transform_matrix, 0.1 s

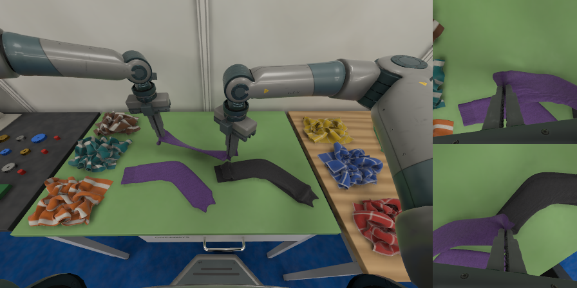R 497 -51 923, 0 0 -100, -73 -69 0, 3. L 594 225 922, 1 0 -100, 11 -99 0, 5. Base. Head 0 48. Camera 135 1 1371, 67 0 -75, 0 -100 0
right matrix: 0.687 -0.727 -0.002 0.497 -0.727 -0.687 -0.002 -0.051 0.000 0.003 -1.000 0.923; gripper: 0.003
left matrix: 0.994 0.110 0.010 0.594 0.110 -0.994 0.001 0.225 0.010 0.000 -1.000 0.922; gripper: 0.005
base: 0.000 0.000 0.000
head: 0.001 0.838

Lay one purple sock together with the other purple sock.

right matrix: 0.688 -0.726 -0.004 0.472 -0.726 -0.688 0.002 -0.015 -0.004 0.002 -1.000 0.921; gripper: 0.001
left matrix: 0.994 0.110 0.005 0.568 0.110 -0.994 0.004 0.262 0.006 -0.004 -1.000 0.920; gripper: 0.007
